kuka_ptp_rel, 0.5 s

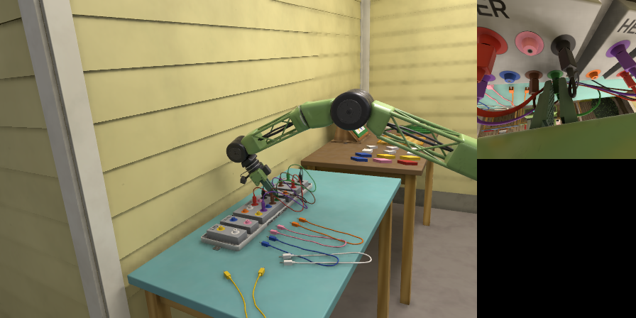R joints -5 61 54 -10 97 164, 994 35 877, -51 -21 -83, 38 -92 0, 11. Torso joints 554. Base. Camera 355 1209 1400, 55 -80 -26, -83 -55 -8

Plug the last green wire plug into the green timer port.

PTP_REL {A1 0.02, A2 0.65, A3 0.16, A4 0.01, A5 -0.73, A6 0.12}
GRIP(0.0)
